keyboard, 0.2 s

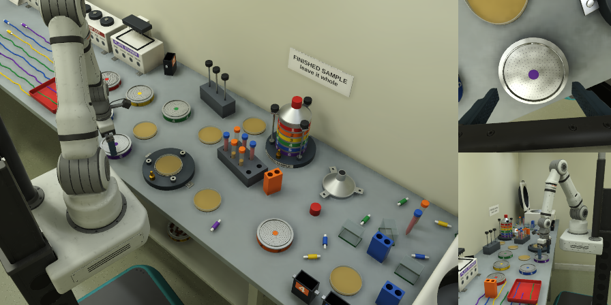R -412 1156 1156, 0 100 0, 44 0 -90, 110. Base. Camera 1203, 0 72 69, 100 0 0

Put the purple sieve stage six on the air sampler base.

> d8 f17 w3
